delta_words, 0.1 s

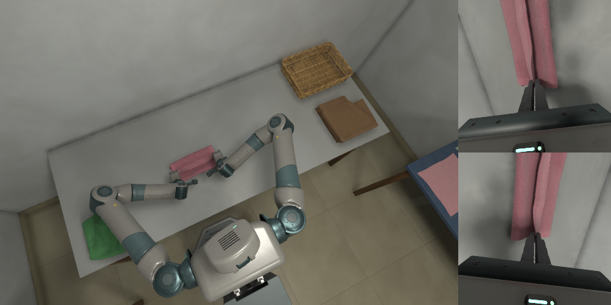R -45 1480 495, -25 82 52, -35 -58 74, 4. L -266 1479 382, -25 82 52, 35 58 -74, 4. Base. Camera 1519, 3 94 33, 100 -3 0

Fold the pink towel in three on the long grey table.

R down 1 away 1 tipaway 0 close 4 L down 1 tipaway 0 close 4 B500500500
